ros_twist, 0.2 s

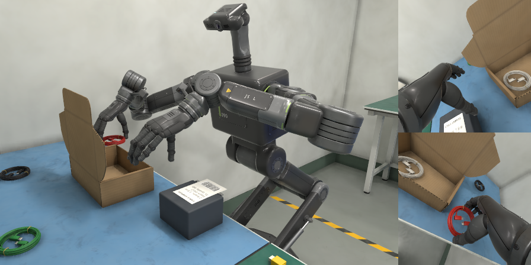R 492 -215 78, 0 0 -100, 100 4 0, 84, tips 15 -2 125, 21 97 125, 3 97 125, -13 92 122, -27 93 108. L 546 186 153, 24 -15 -96, -97 3 -25, 96, tips 15 9 124, 21 -103 125, 4 -103 125, -13 -103 122, -28 -101 104. Base. Camera 892 849 459, -57 -76 -31, -80 60 0

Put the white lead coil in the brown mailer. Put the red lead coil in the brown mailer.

right_twist: {linear: {x: 0.090, y: 0.028, z: 0.153}, angular: {x: 0.00, y: -0.01, z: 0.23}}
right_gripper: {position: 0.070}
right_thumb: {thumb_x: 0.000, thumb_y: 0.000, thumb_z: 0.000}
right_index: {index_x: 0.000, index_y: 0.000, index_z: 0.000}
right_middle: {middle_x: 0.000, middle_y: 0.000, middle_z: 0.000}
right_ring: {ring_x: 0.000, ring_y: 0.000, ring_z: 0.000}
right_little: {little_x: 0.000, little_y: 0.000, little_z: 0.000}
left_twist: {linear: {x: 0.000, y: 0.000, z: 0.000}, angular: {x: 0.00, y: 0.00, z: 0.00}}
left_gripper: {position: 0.096}
left_thumb: {thumb_x: 0.000, thumb_y: 0.000, thumb_z: 0.000}
left_index: {index_x: 0.000, index_y: 0.000, index_z: 0.000}
left_middle: {middle_x: 0.000, middle_y: 0.000, middle_z: 0.000}
left_ring: {ring_x: 0.000, ring_y: 0.000, ring_z: 0.000}
left_little: {little_x: 0.000, little_y: 0.000, little_z: 0.000}
cmd_vel: {linear: {x: 0.000, y: 0.000}, angular: {z: 0.00}}
